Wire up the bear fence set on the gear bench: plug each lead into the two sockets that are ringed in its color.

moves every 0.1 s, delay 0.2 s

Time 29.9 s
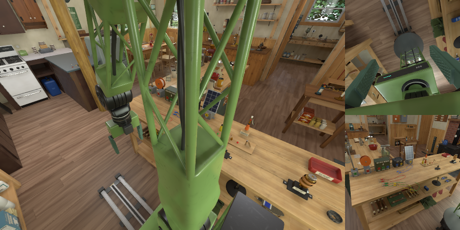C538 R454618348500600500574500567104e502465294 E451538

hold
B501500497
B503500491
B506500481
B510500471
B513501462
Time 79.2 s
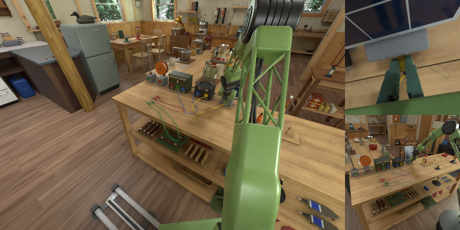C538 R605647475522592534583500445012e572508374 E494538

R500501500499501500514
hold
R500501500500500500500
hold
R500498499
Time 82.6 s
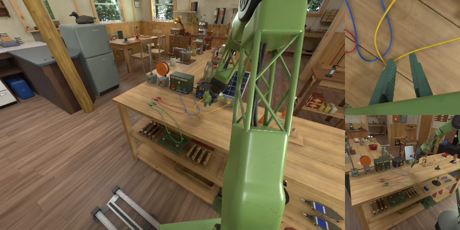C538 R562638452491593537597500525027e558491355 E494538

B538549488
B539552488
B540554488
B540555487
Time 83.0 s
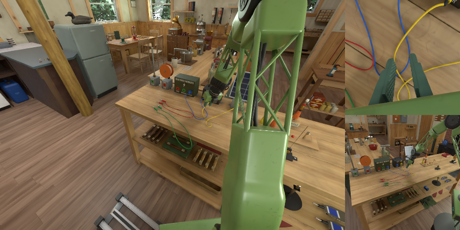C538 R562639452491593537597500525027e558491355 E494538

B538554487
B536552488
B533548489
B529543490
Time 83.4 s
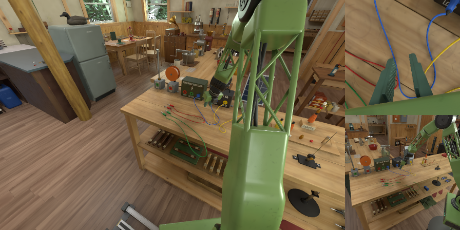C538 R562638452491593537597500525027e558491355 E494538

B524537492
B519530493
B514522495
B509513497
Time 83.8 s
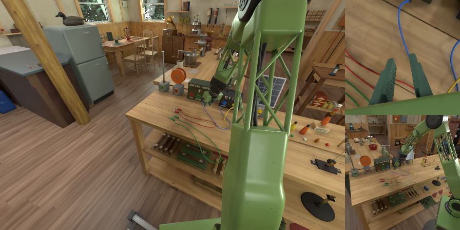C538 R562639452491593536597500525027e558491355 E494538

hold
hold
hold
hold
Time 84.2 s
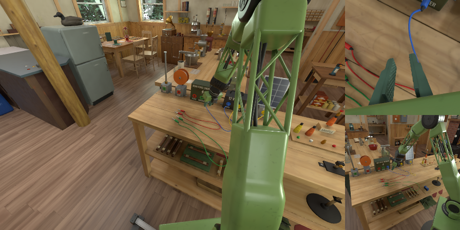C538 R562639452491593536597500525027e558491355 E494538

hold
hold
R492501501500497500500
R482502503500493500500
R467503505500485500500
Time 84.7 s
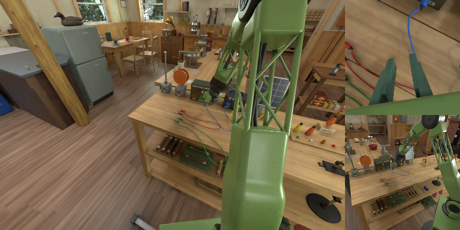C538 R562638452491593537597500525027e558491355 E494538

R455504507500477500500
R447507508500469500500
R445510508500465500500
R448514507500467501500
